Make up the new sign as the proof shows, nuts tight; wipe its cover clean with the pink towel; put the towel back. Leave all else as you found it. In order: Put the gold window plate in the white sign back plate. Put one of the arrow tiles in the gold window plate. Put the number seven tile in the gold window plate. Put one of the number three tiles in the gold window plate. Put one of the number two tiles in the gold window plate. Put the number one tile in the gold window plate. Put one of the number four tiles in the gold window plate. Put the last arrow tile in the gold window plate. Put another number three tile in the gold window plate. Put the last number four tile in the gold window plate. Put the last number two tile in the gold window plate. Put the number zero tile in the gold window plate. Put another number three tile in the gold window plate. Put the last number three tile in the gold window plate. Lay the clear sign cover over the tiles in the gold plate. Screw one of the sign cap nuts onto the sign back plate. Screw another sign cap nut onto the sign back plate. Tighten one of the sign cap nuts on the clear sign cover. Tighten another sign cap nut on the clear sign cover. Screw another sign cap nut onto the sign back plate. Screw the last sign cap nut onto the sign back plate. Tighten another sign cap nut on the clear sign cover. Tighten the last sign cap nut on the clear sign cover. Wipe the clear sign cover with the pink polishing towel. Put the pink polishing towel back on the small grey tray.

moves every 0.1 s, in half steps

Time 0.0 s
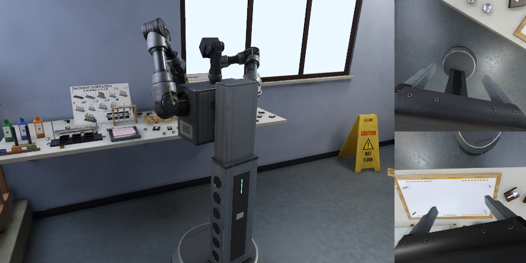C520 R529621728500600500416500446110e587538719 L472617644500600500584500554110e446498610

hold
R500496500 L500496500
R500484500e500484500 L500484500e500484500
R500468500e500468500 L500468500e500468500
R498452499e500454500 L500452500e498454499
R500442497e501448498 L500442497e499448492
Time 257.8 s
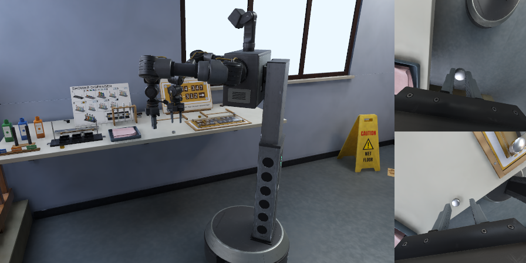C520 R462643697501600500599499490043e499544732 L433632639500600500536500407024e440538584

R474532474500478503500
R488522493500492503500
R497512500
hold
hold
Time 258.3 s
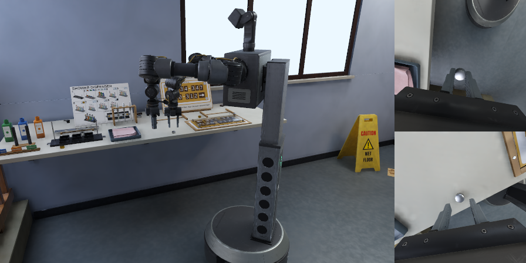C520 R458649692500600500600500505043e497548726 L433632639500600500536500407024e440538584

hold
R500504503
R500512503
R500524503
R500534503
R500538503
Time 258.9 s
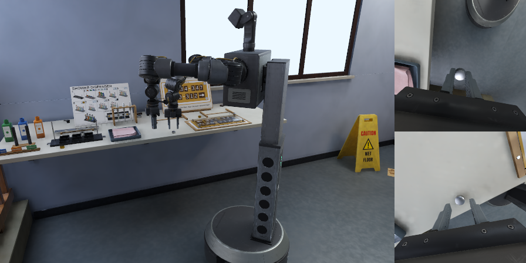C520 R458653692500600500600500504043e497551726 L433632639500600500536500407024e440538584

R499538502
R497528500
R500518500
R500508500
hold
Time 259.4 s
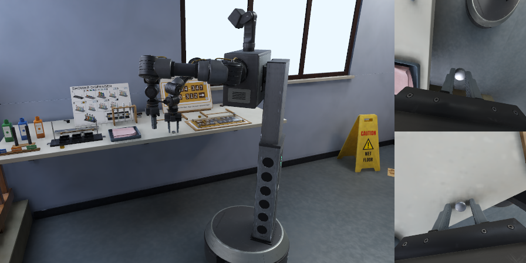C520 R457659693500600500600500504043e497556725 L433632639500600500536500407024e440538584

hold
R502500501500500500472
hold
hold
R501498498
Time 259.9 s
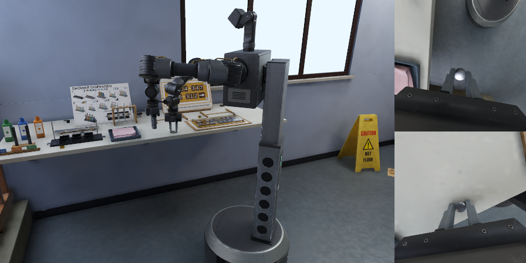C520 R457659693500600500600500504024e497556725 L433632639500600500536500407024e440538584

hold
hold
R500500500
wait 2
R500494500
R500484500
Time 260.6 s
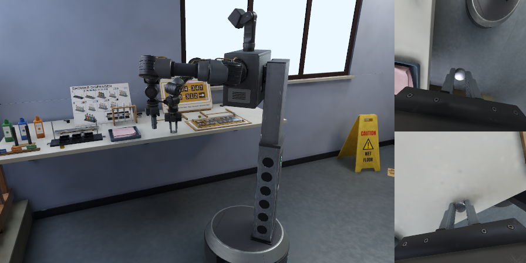C520 R457659693500600500600500504024e497556725 L433632639500600500536500407024e440538584

R500468500
R500452500
R500430500500504500500
R500414500500510500500
R502408501500514500500
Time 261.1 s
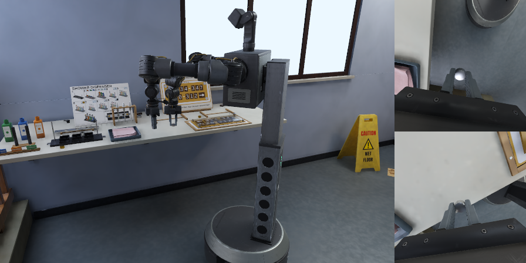C520 R457644693499600500600501500024e497547728 L433632639500600500536500407024e440538584

R502414501501516498500
R502436501500512497500e505452504
R500456500498510499500
R500478500
R500490500500502500500
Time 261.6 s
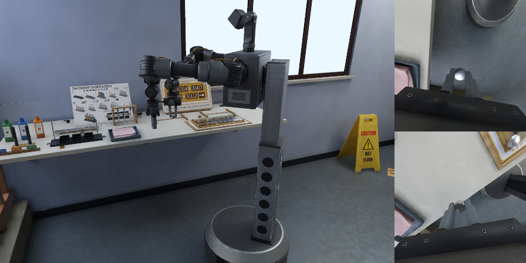C520 R457632693500600500600500492024e499537730 L433632639500600500536500407024e440539584

hold
hold
hold
B500500498
B500500491
B500500480
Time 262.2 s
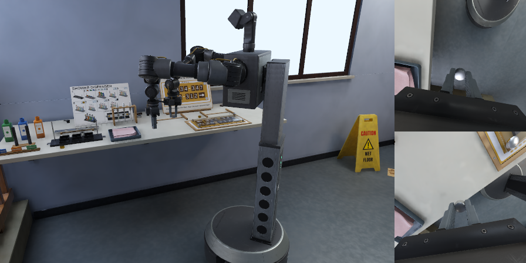C520 R458632694500600500600500491024e499537730 L433632641500600500535500406024e440539585

B500500469
R502500504 L501498506 B500500459
R502500504 B500500450
R502500504 L502498504 B500500441
B500500433
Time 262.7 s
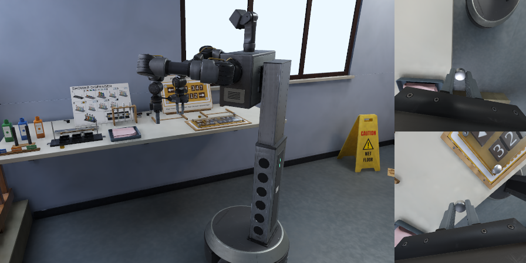C520 R470632714500600500597500474024e515537741 L436632666500600500518500402024e434539607

L503500502 B500500428
B500500423
B500500419
R503500500 B500500416
B500500415
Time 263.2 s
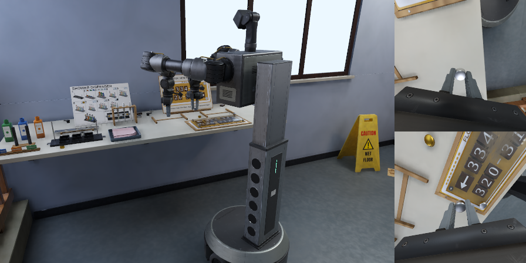C520 R497632741500600500585500448024e547537755 L451632705500600500490500401024e433539648

B500500415
B500500416
B500500421
B500500425
B500500431
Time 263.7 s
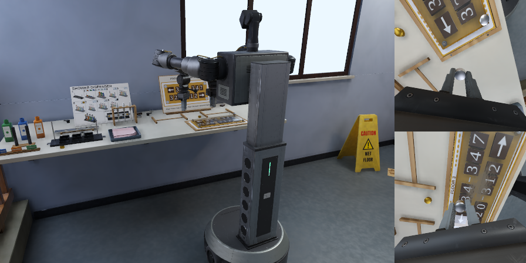C520 R531632760500600500567500426024e583537758 L477632738499600500462500408024e443539690

B500500438
B500500447
B500500455
L497500498 B500500465
R497498500 B500500475
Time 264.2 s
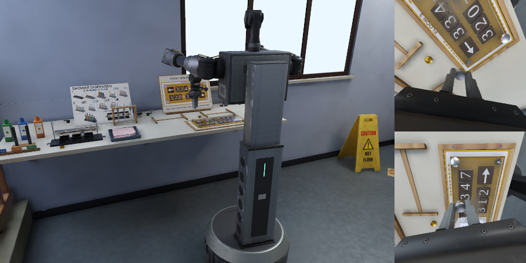C520 R551632765500600500554500416024e606537755 L494632752499600500448500415024e455539713

R496498499 B500500486
L497500498
R497500498
hold
hold
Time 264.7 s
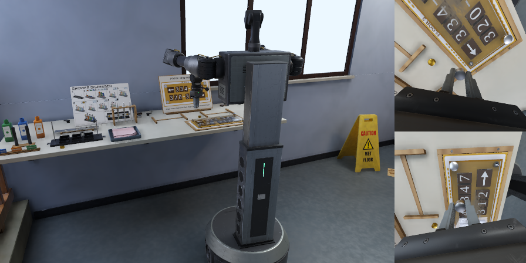C520 R554632766500600500552500415024e608537754 L496632754500600500446500416024e457539716

hold
R504500498500490500500 L501500498500490500500
R505500497500478500500 L498504496500476500500
R512502492500458500500 L495508493500450500500e495506496
R517504488500438500500 L492512491500428500500e497500498
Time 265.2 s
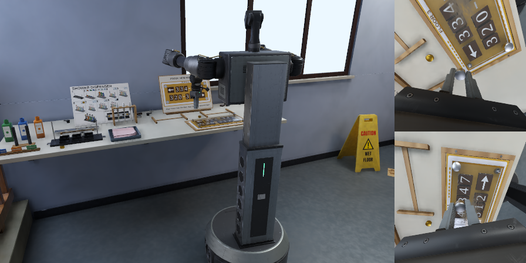C520 R555633765500600500567500426024e609536755 L496634753499600500465500406024e456540716

R522506485500418500500 L492516488500408500500e491506495
R527504483500404500500 L490516487500396500500e486516492
R528510481500396500500 L490522484500390500500e485530490
R528510481500394500500 L488522486500388500500
R528506481500394500500 L490518487500386500500
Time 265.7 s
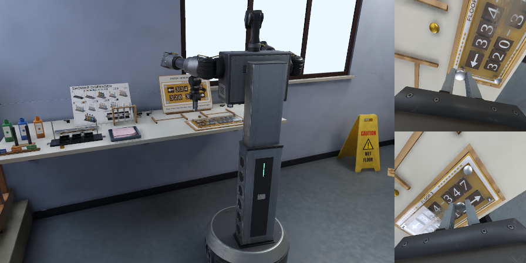C520 R561634761500600500600500497024e612531755 L494638750500600500548500412024e453544714

R529510480500394500500 L488524486500386500500
R529508480499394502500e508474496 L488522486500386500500e488510490
R528510481499394502500e513484500 L488522486500386500500e489506491
R529510483500394500500e517496504 L488524486500392500500e489512491
R529512480500394500500e527510508 L493528487501400498500e487530487
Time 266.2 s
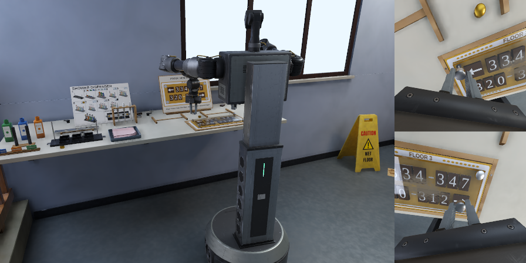C520 R568637757500600500567500574024e615527755 L491643747500600500599500484024e450549711

R528512481500394500500e525512507 L493532489500420500500
R528514481500394500500e528518510 L495534493500442500500
R529514483500394500500e525514507 L497528498500468500500
R531514481500394500500e521508506 L500520500
R528516481500394500500e522514508 L501510498
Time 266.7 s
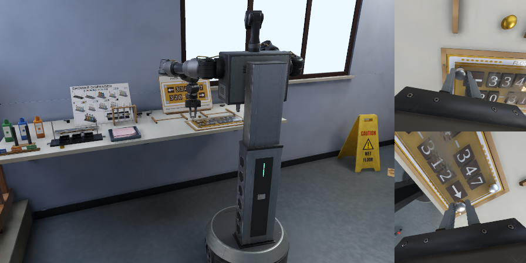C520 R574640753500600500495500600024e621530757 L490650746500600500598500519024e449555710

R528514481500394500500e523516506
R529518480500392500500e529524508
R528518481500396500500e532528508 L500500500
R525518484500402500500e529534508
R524526483500412500500e521528506
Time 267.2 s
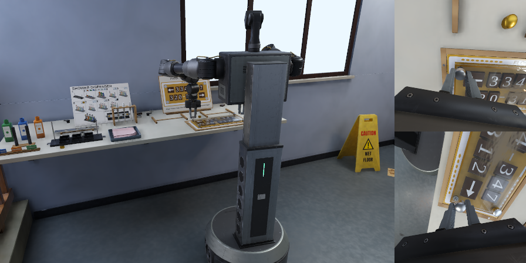C520 R581644748500600500422500562024e627536758 L490650746500600500598500519024e449555710

R517526488500432500500
R512530492500452500500
R507524495500474500500
R502518497
R501510498500498500500
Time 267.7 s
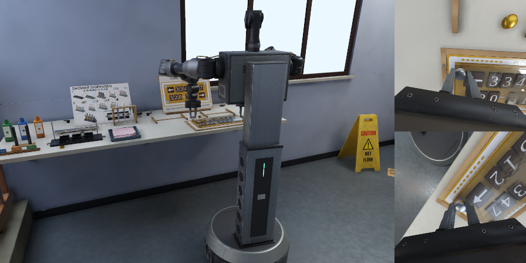C520 R583650746500600500405500530024e628540759 L490650746500600500598500519024e449555710

hold
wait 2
R500500500 L500502500
R500502500 L500504500
R501506498 L501506498
R501508498 L500508497
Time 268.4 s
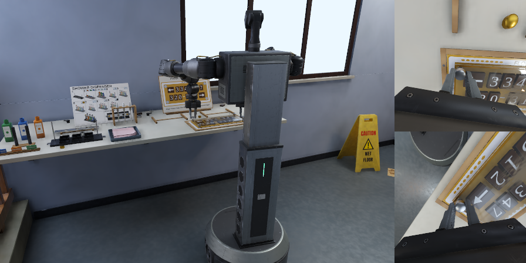C520 R583651746500600500405500530024e628541759 L490651746500600500598500519024e449555710

R501510498 L498510499502500501500
R501508498 L498510499
R500508497 L500508500
R500508497500506500500 L501506498500506500500
R498508499500546500500e513532503 L500504500500544500500
